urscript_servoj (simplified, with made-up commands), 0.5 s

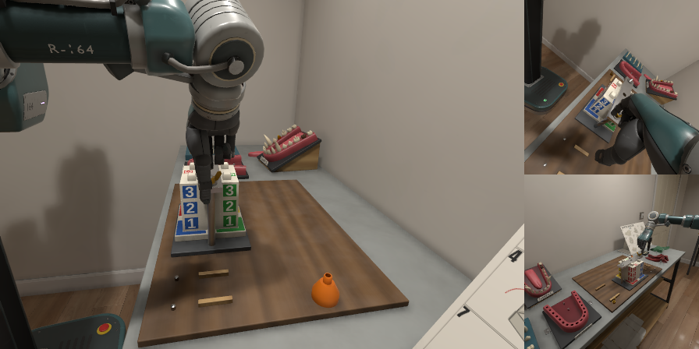R joints 97 83 -93 90 127 -86 -80, 435 -383 991, 0 0 -100, 7 100 0, 49, tips 15 1 124, 15 86 126, 6 44 74, -10 40 66, -21 39 59. Torso joints 665. Camera 378 -784 1151, 34 88 -34, 94 -35 5
servoj([1.6878, 1.4452, -1.6316, 1.5627, 2.2131, -1.5054, -1.3883])
rq_move(124)
set_thumb([0.015, 0.001, 0.124])
set_index([0.015, 0.086, 0.126])
set_middle([0.006, 0.044, 0.074])
set_ring([-0.010, 0.040, 0.066])
set_little([-0.021, 0.039, 0.059])
set_torso([0.665])

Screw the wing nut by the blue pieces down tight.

servoj([1.6721, 1.3717, -1.6235, 1.5141, 2.2144, -1.4872, -1.3735])
rq_move(111)
set_thumb([0.016, 0.000, 0.124])
set_index([0.016, 0.096, 0.125])
set_middle([0.006, 0.044, 0.075])
set_ring([-0.010, 0.041, 0.066])
set_little([-0.021, 0.040, 0.059])
